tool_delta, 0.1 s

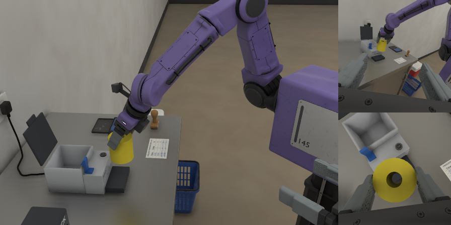R -148 552 832, -44 87 24, 47 0 88, 71. L 235 395 453, -62 7 78, 78 -7 62, 94. Camera 1639, 0 49 87, 100 1 0

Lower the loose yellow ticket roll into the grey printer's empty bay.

R555482505509500485490 L500500499500500500500
